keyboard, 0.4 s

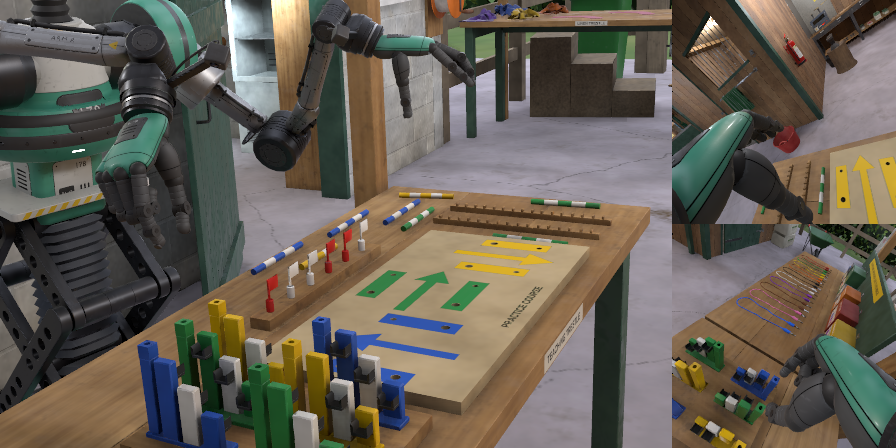R -209 297 971, 25 96 -12, -38 -1 -92, 24, tips 15 18 125, 15 70 126, 6 44 74, -10 40 67, -21 39 60. L 158 254 1517, 42 90 -7, -90 43 12, 96, tips 15 12 123, 21 -106 124, 4 -106 125, -13 -107 122, -28 -104 102. Base. Camera 1345, -2 30 95, 100 6 0

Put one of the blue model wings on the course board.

R> d1 f62 s58 k3 e7 l4 x8 thumb 0 3 -1 index 0 -3 0 ring 0 0 -1 little 0 1 0
